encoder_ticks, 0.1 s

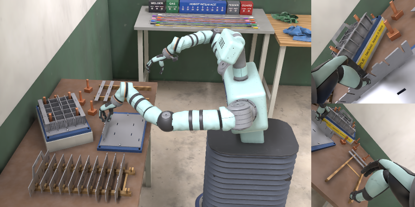R joints 55 101 -28 128 92 -74 76, 496 -320 168, 14 0 -99, 99 0 14, 52, tips 13 7 105, 18 72 105, 3 72 105. L joints 91 22 -54 57 66 -93 83, 710 39 69, 3 4 -100, -99 -11 -4, 0, tips 13 -32 104, 17 -42 105, 4 -44 106. Torso joints 178. Base. Camera 353 1553 1105, 6 -85 -52, -100 -8 0
2668,3196,1729,3503,3098,1200,2918,52,13,7,105,18,72,105,3,72,105,3081,2301,1432,2691,2802,992,2997,0,13,-32,104,17,-42,105,4,-44,106,178,0,0,2048

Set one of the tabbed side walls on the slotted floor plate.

2668,3196,1729,3503,3098,1201,2918,52,13,7,105,18,72,105,3,72,105,3075,2300,1430,2694,2796,996,3000,0,16,-48,98,17,-36,103,4,-41,104,178,0,0,2048
